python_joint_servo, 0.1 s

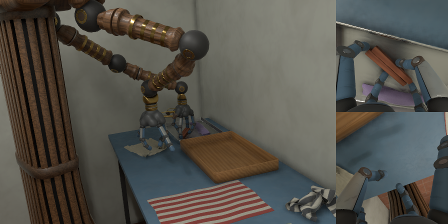R joints 65 77 -145 134 37 -65 -89, 325 -260 140, 0 1 -100, -100 5 0, 40, tips 0 -30 179, 146 0 157, 0 30 179, -146 0 158. L joints 3 53 -78 35 58 -66 -19, 771 35 27, 0 0 -100, -58 81 0, 38, tips 0 27 179, 93 0 179, -1 -30 179, -93 0 179. Torso joints 583. Base. Camera -579 -1548 725, 59 76 -26, 77 -63 -8
right.servo_j([1.141, 1.343, -2.534, 2.338, 0.654, -1.132, -1.559])
right.gripper.move(0.040)
right.move_thumb(0.000, -0.030, 0.179)
right.move_index(0.146, 0.000, 0.157)
right.move_middle(0.000, 0.030, 0.179)
right.move_ring(-0.146, 0.000, 0.158)
left.servo_j([0.053, 0.923, -1.367, 0.615, 1.016, -1.156, -0.338])
left.gripper.move(0.038)
left.move_thumb(0.000, 0.027, 0.179)
left.move_index(0.093, 0.000, 0.179)
left.move_middle(-0.001, -0.030, 0.179)
left.move_ring(-0.093, 0.000, 0.179)
torso.move(0.583)
base.move(0.000, 0.000, 0.000)

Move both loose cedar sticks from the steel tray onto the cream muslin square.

right.move_index(0.145, 0.000, 0.158)
left.gripper.move(0.037)
left.move_thumb(0.000, 0.026, 0.179)
left.move_index(0.104, 0.000, 0.178)
left.move_middle(0.001, -0.029, 0.179)
left.move_ring(-0.104, 0.000, 0.177)
